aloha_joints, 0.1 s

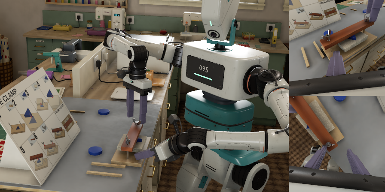R joints 105 35 -92 114 -76 91 78, 383 -116 121, 0 0 -100, 1 -100 0, 70. L joints 68 56 -81 106 -66 34 -47, 495 62 62, 24 -82 -52, -96 -28 -1, 0. Torso joints 355. Base. Camera 1239 1057 732, -57 -75 -34, -80 60 3
[1.190, 0.982, -1.420, 1.853, -1.152, 0.592, -0.812, 0.00, 1.836, 0.619, -1.608, 1.985, -1.320, 1.593, 1.357, 0.55, 0.355, 0.000, 0.000, 0.000]

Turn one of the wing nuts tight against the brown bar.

[1.193, 0.976, -1.430, 1.846, -1.162, 0.600, -0.803, 0.00, 1.821, 0.567, -1.612, 1.865, -1.337, 1.595, 1.291, 0.55, 0.355, 0.000, 0.000, 0.000]
